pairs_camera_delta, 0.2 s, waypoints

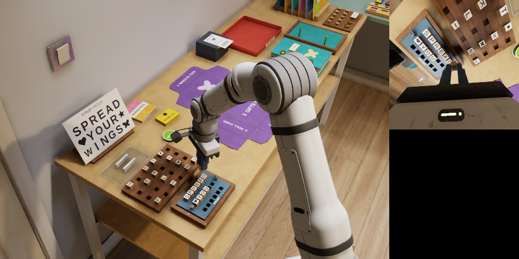R 23 105 1219, -3 73 68, -46 -62 64, 15. Base. Camera 993, 2 -73 -68

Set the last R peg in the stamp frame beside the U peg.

position x=+18 y=+22 z=-22 rotation rx=+0.2 ry=-15.8 rz=-15.3 grip=-15 | base forward=+0 left=+0 turn_left=+0.0
